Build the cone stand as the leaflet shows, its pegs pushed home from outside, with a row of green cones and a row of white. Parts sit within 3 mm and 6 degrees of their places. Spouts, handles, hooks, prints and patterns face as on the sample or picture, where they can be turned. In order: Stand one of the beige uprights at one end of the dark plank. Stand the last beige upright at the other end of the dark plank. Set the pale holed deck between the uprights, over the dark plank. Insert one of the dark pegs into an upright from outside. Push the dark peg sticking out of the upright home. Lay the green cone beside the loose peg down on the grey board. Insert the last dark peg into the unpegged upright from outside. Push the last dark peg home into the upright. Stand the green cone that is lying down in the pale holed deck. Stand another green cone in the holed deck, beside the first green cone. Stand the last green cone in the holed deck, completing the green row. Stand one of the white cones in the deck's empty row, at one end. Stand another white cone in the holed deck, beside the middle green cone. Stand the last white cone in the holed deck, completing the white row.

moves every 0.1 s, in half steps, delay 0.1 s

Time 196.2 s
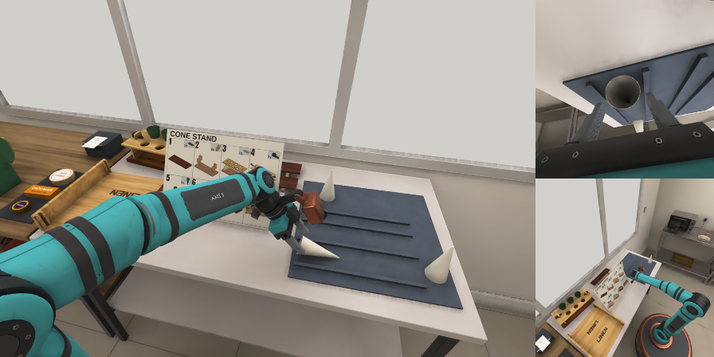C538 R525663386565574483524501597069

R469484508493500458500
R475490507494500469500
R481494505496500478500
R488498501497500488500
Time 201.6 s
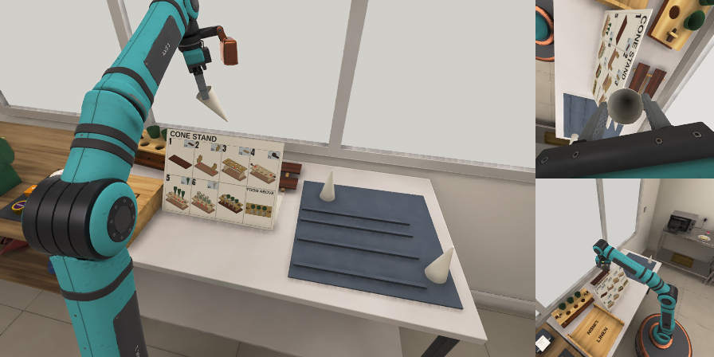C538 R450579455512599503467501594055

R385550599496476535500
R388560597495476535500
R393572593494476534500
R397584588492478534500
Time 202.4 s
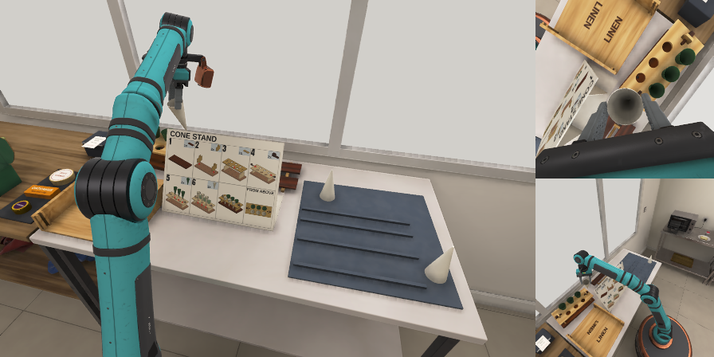C538 R417600483477597494446492584055

R428608560480492515500
R439596550479496510500
R459576534481498506500
R474556519486498502500
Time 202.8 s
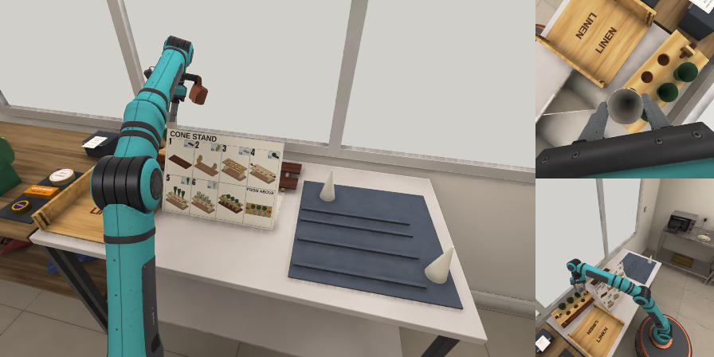C538 R406618493470593482443497582055

R490532507492500501500
hold
hold
hold
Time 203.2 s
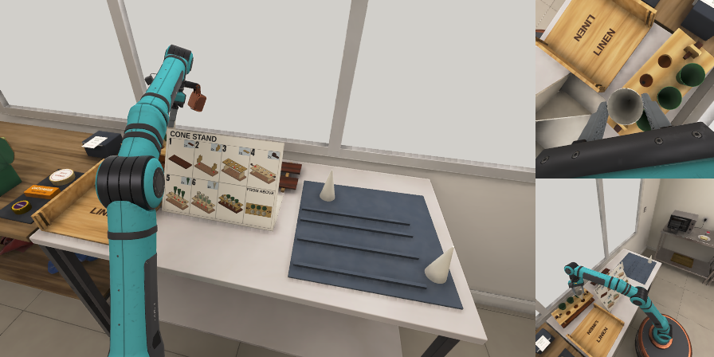C538 R404622494469593478443500582055

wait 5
R504496495
hold
hold
hold
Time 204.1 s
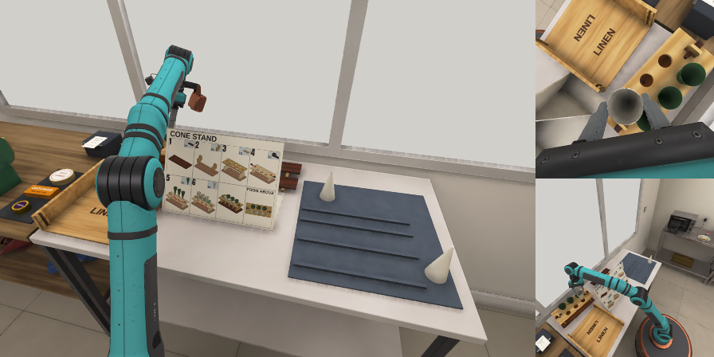C538 R404622494469593478443500582055

hold
R501510498
R501524498500498500500
R501550498
R501570498497498500500
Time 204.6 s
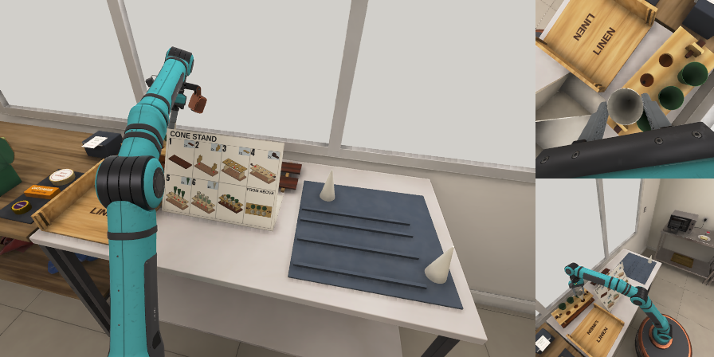C538 R404625494469593478442500582055

R502582497
R502584497
R502572497
R502556497
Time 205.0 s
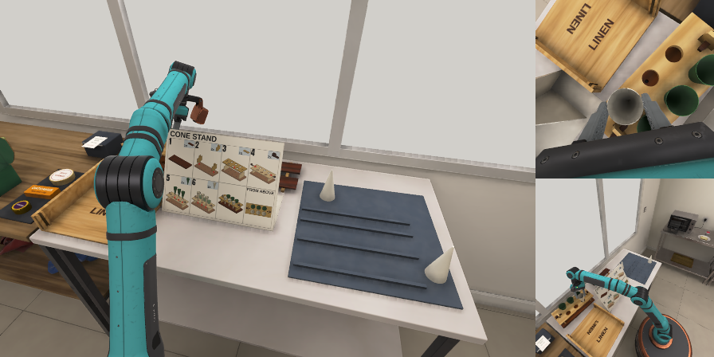C538 R404637494469592476442501581055

R502540497
R501528498
R501516498
R501508498502500501510
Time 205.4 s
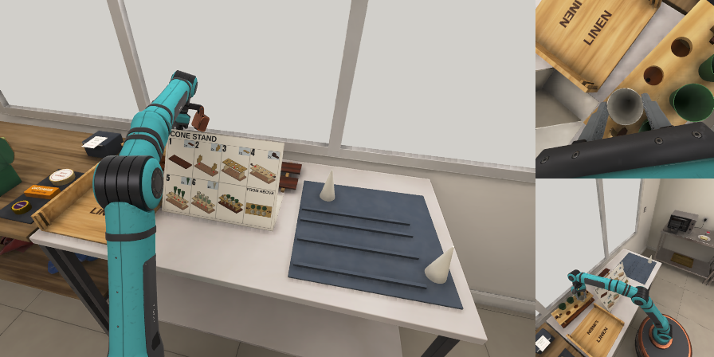C538 R404644494469592476442501581055

R501502498502500501509
hold
R502496497500500500500
hold
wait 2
